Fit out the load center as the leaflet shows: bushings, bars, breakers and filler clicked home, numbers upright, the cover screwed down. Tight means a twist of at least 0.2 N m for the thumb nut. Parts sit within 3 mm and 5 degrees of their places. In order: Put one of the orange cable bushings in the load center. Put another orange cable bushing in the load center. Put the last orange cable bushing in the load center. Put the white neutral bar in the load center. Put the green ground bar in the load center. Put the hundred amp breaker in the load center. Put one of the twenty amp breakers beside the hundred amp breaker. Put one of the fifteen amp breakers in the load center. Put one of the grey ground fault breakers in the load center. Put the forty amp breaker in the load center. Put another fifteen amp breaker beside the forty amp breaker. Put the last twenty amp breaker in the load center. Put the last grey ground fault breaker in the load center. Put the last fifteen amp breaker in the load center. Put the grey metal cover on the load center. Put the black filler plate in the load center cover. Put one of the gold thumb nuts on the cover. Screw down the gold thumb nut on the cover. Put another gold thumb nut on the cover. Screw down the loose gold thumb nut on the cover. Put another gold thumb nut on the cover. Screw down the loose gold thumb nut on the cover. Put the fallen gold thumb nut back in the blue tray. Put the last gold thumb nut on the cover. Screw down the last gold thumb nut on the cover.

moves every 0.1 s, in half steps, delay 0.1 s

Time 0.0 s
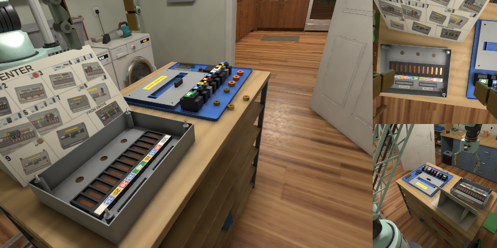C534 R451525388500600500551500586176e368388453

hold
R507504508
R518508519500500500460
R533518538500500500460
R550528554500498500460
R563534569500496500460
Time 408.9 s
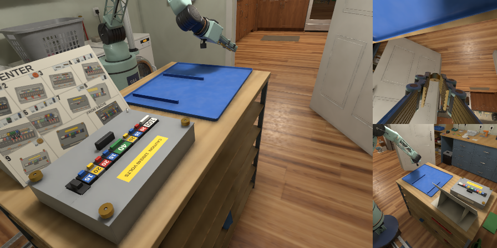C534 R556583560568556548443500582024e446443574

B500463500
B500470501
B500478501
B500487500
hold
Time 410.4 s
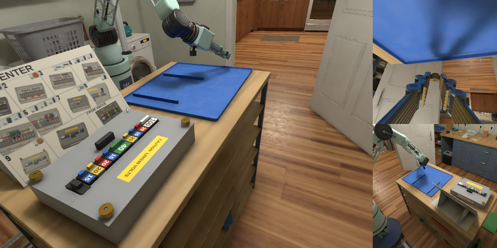C534 R542584533567556548442500582024e434446551

R463510399500502500500
R464514402
R469520415498504499500
R473526430
R483532452
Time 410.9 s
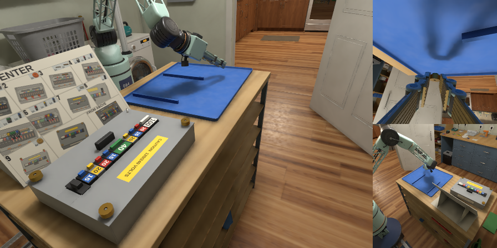C534 R533587509568556548443499582024e428454536

R489538471
R497532488
R500524496
hold
hold
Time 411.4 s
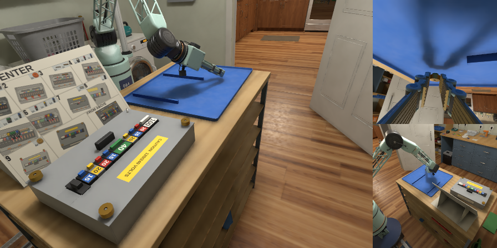C534 R531595504568556547444500583024e428460530

R499498502
hold
hold
hold
R500506500
R500510500
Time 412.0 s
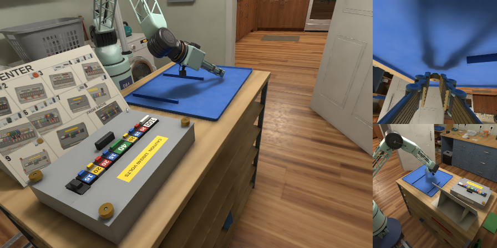C534 R531595504568556546444500583024e428460530

R502516501
R500516500
R501516498
R500512500
hold
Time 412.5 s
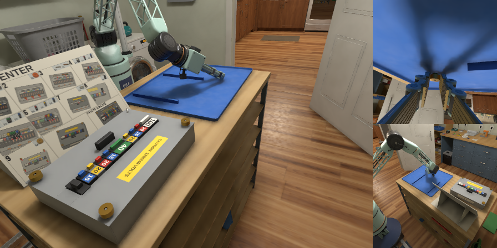C534 R531599504568556547444500583024e429462528

hold
R500500500
hold
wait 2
R500500500500500500519
hold
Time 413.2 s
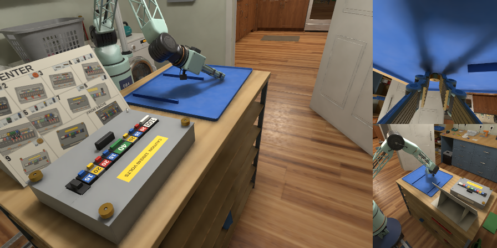C534 R531599504568556546444500583024e430462528

hold
hold
hold
hold
R500500500496498505500
R502498501491496509500
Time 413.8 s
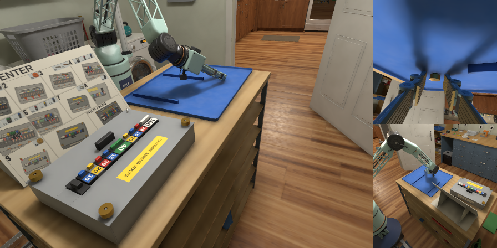C534 R531599504568556546444500583043e430462528

R503496504485494517500
R505494503481492522500
R506492505475492526500
R505492503473492529500
R506488505470490530500
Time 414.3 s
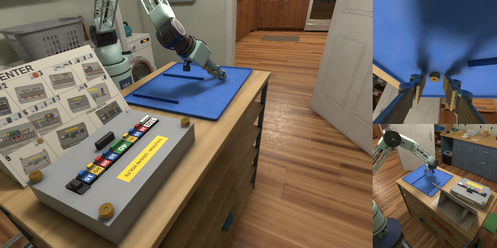C534 R532598504556571542439502579043e432456536

R507490503470490530500
R506490505472490531500
R506488505472490531500
R507492503470490530500
R506492505470490530500
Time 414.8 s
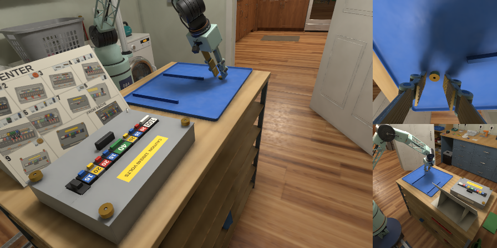C534 R533596505533590527432503573043e439449550

R505490504472492531500
R506492505473492529500
R505492503476492524500
R504494502479494521500
R502496501485496517500
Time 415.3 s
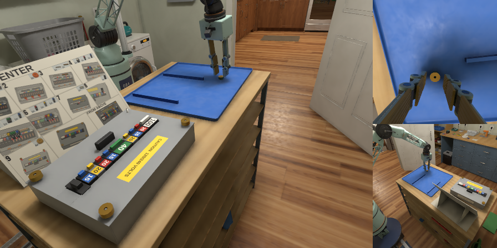C534 R535594506509599508426502567043e447448562

R504498502490496513500
hold
R501498503
hold
hold
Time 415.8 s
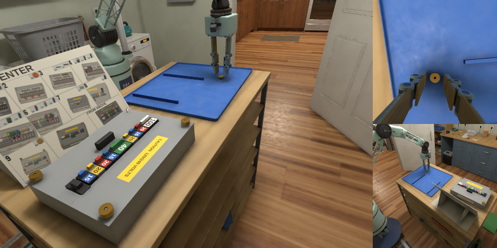C534 R535593506500600500424500565043e452449566

hold
hold
R500508500
R502518501
R502526501499502502500
R500524500
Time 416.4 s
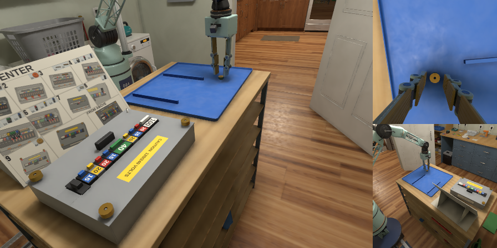C534 R535594506500600500424500565043e452450565

R500520500
R498514499
hold
hold
R500498500500500500460
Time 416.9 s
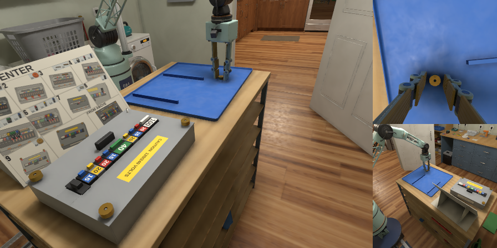C534 R535599506499600500425500566043e454452565

R500500500500500500460
R500500500500498500460
hold
R500500500500500500467
hold
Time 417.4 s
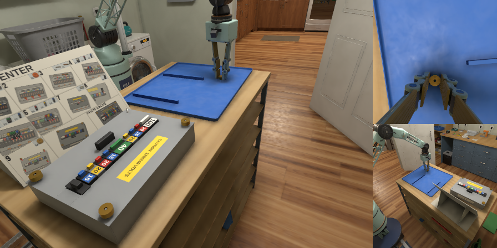C534 R535599506500600500424500565026e454452565

hold
hold
R498484499
R494468493
R476450476500498500500
R456448453500496500500
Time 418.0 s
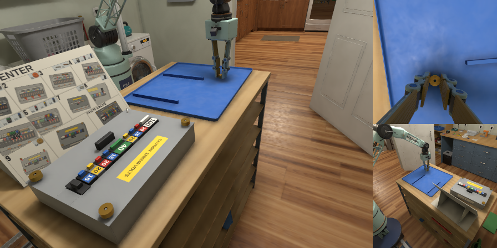C534 R535596506500600500424500565025e453451565

R438452434501492498500
R430460423500488500500
R424472421501484503500
R423474420501480503500
R423474418499478502500
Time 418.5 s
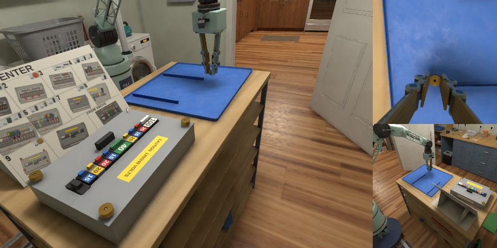C534 R519585490501600500419500558025e441445559

R423476418497478501500
R423478420496480503500
R423478420498480504500
R425478419499480502500
R423478418499478502500
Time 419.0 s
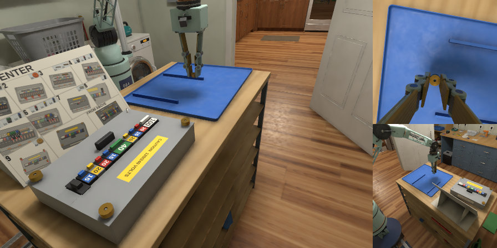C534 R500579469501600500409500542024e429444550

R423478418497478501500
R423478418496478503500
R423478420496480503500
R423478418497480501500
R423478420499478502500
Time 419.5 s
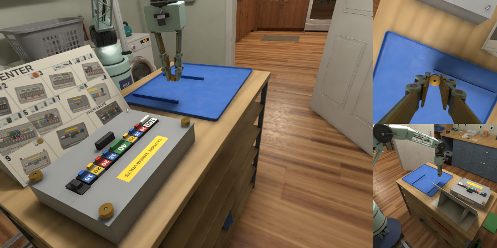C534 R480573449500600500403500523024e419445540

R423476418499478502500
R425478419497480501500
R423480418497480501500
R424482421497482501500
R426488422497486501500
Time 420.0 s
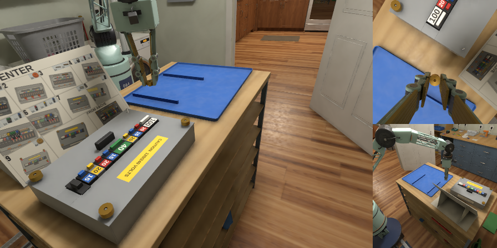C534 R460567428501600501400501504024e409450529

R434496429496490503500
R445506439496494503500
R460520457
R473530472
R490532489497500501500
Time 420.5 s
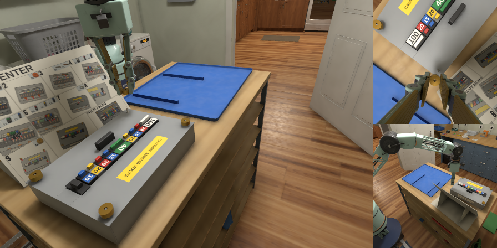C534 R444567411500600500400500496024e402457519

R497522496
R502512501
R502504501500500500500
hold
hold
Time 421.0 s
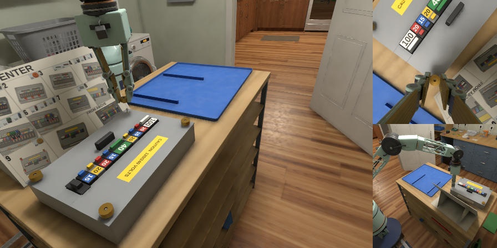C534 R443572410500600499400500496024e402458517

R500506500
R500514500
R500524500
R499526502
R500522500
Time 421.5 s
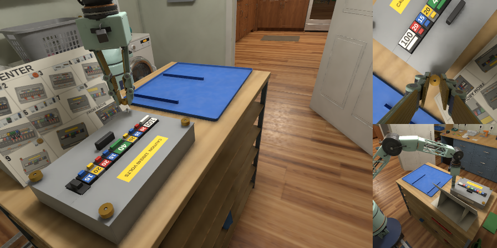C534 R443574410500600500400500496024e402459516

R500518500
R500516500
R500516500
R500512500
R500510500
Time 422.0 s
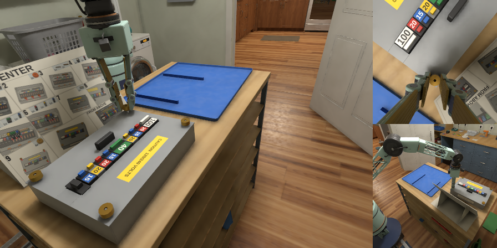C534 R443579410500600500400500496024e402460516

R500506500
hold
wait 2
R500504500500506500500
R500504500500534500500
R500504500500564500500
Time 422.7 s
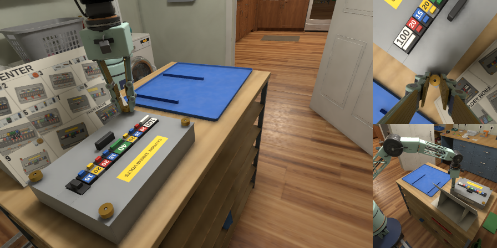C534 R443580410500600499400500497024e402461515

R500504500500582500500
R500504500500584500500
R498504499500586500500
R498504499500586500500
R498504499500586500500
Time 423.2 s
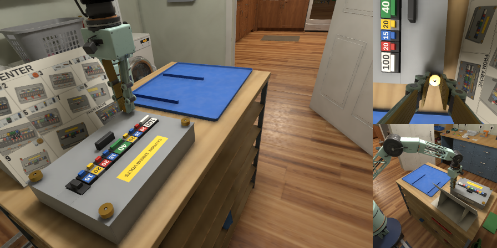C534 R443580410500600499420500559024e403461515

R500504500500584500500
R500504500500584500500
R500504500500586500500
R498504499501586498500
R498504499500586500500
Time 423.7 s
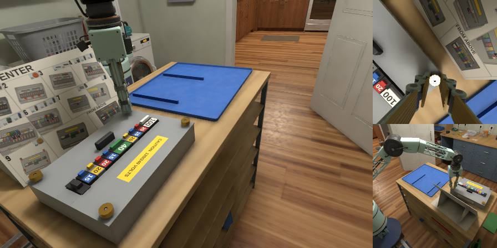C534 R443580410499600500482500598024e403461515

R498504499500586500500
R500504500500586500500
R500504500500586500500
R500504500500586500500
R498504499500584500500
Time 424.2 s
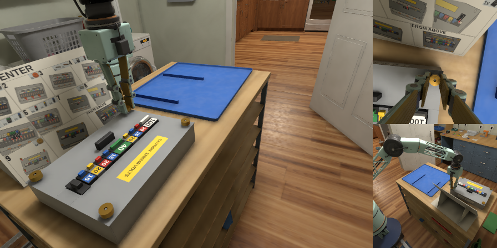C534 R443581410500600500555500583024e402461515

R498504499500584500500
R500504500500586500500
R500504500500586500500
R500504500500586500500
R500504500500586500500
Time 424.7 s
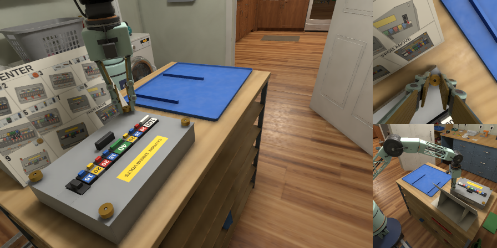C534 R443581410500600500597500523024e402461515

R500504500500584500500
R500504500500584500500
R500504500500586500500
R500504500500586500500
R500504500500586500500
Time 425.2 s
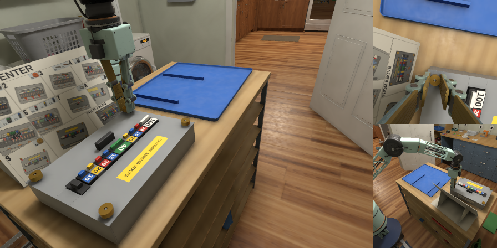C534 R443581410500600500586500450024e402461515

R500504500500586500500
R500504500500586500500
R500504500500584500500
R500504500500586500500
R500504500500586500500
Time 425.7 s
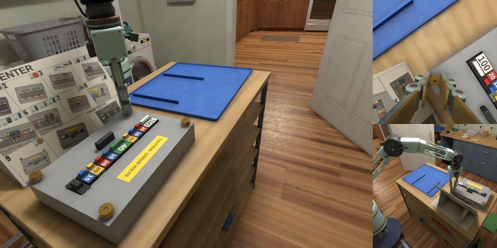C534 R443581410500600500528500404024e403461515

R500504500500586500500
R500504500500586500500
R500504500500584500500
R500504500500584500500
R500504500500586500500
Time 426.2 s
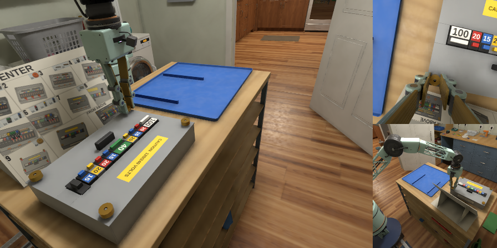C534 R443581410500600500454500411024e403461515

R500504500500576500500
R500504500498546499500
hold
hold
R500500500
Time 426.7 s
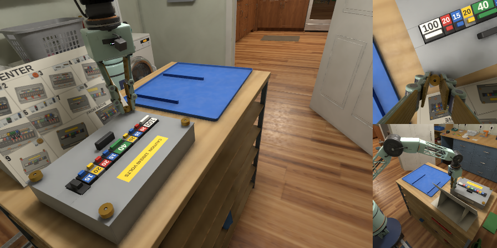C534 R443581410500600499417500444024e402461515

hold
hold
hold
hold
R500500500500500500511
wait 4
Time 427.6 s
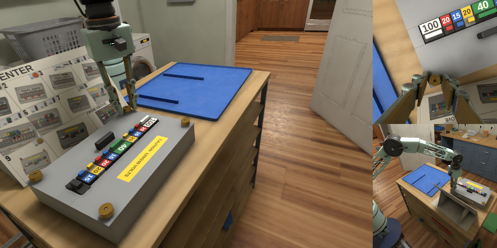C534 R443581410500600499417500444035e402461515

hold
R500502500500482500500
R500504500502450501500
R500504500502426501500
R501502498500416500500
R500500500500416500500
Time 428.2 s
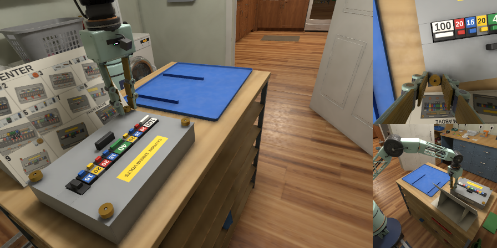C534 R443581410500600500437500422035e403461515

R500500500500416500500
R500502500500416500500
R500500500500416500500
R500500500500416500500
R500500500500416500500
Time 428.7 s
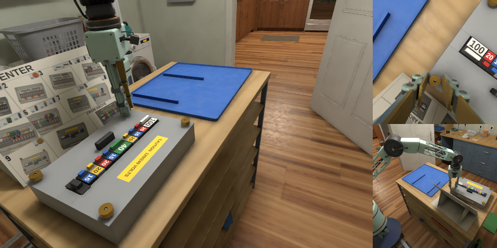C534 R443581410500600500508500400035e403461515

R500500500500416500500
R500500500500418500500
R500500500500416500500
R500500500500416500500
R500500500500416500500
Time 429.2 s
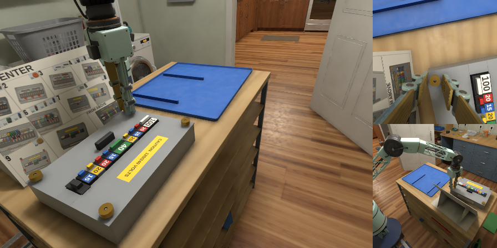C534 R443581410500600500574500433035e402461515

R500500500500418500500
R500500500500416500500
R500500500500416500500
R500500500500416500500
R500500500500418500500
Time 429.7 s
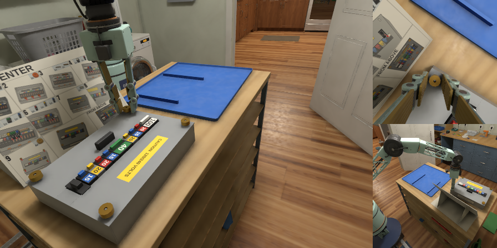C534 R443581410500600500600500502035e402461515

R500500500500416500500
R500500500499416502500
R500500500499416502500
R500500500500416500500
R500500500500416500500
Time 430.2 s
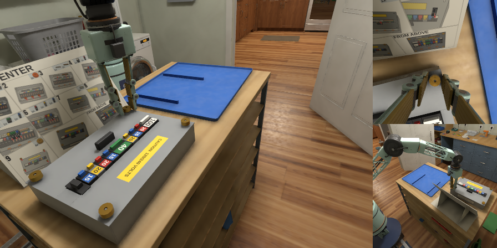C534 R443581410500600500571500570035e403461515

R500500500500418500500
R502500501500416500500
R500500500500416500500
R500500500500416500500
R500500500500416500500
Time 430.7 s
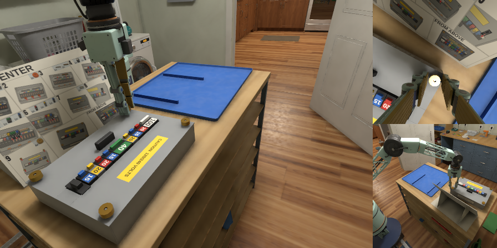C534 R443581410500600500504500600035e402461515

R500500500500416500500
R500500500500418500500
R500500500500418500500
R500500500500416500500
R500500500500416500500
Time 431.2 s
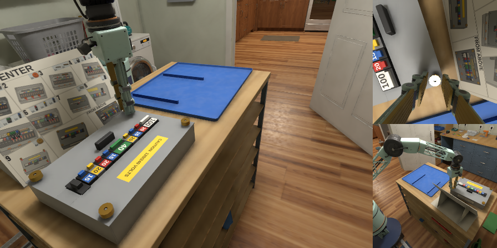C534 R443581410500600500435500576035e402461515

R500500500500416500500
R500500500500424500500
R500500500500454500500
R500500500500484500500
hold
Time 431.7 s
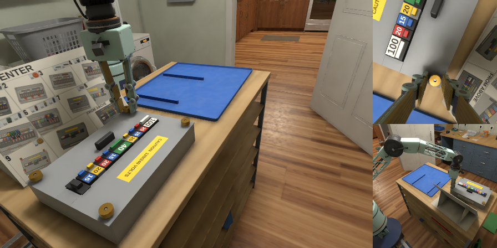C534 R443581410500600500402500520035e402461515

hold
R500500500500500500465
hold
hold
hold
hold
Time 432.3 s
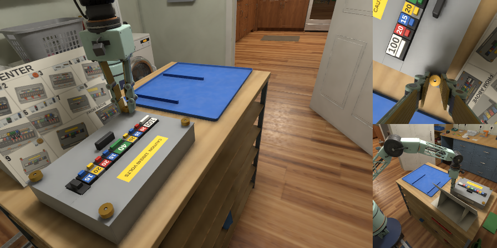C534 R443581410500600500402500519025e402461515

hold
R500500500500508500500
R500500500500538500500
R500500500500566500500
R500500500500582500500
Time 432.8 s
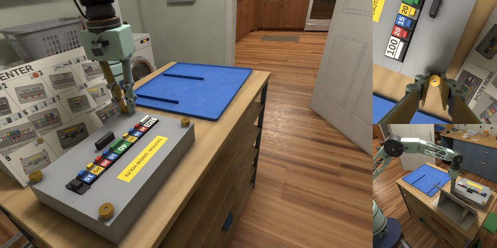C534 R443581410500600500404500529024e402461515

R500500500500584500500
R500500500500584500500
R500500500500584500500
R500500500500584500500
R500500500500584500500
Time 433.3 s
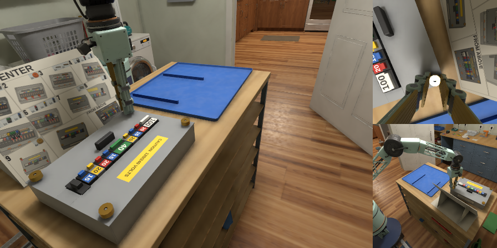C534 R443581410500600500450500586024e402461515

R500500500500584500500
R500500500500582500500
R500500500500582500500
R500500500500584500500
R500500500500584500500
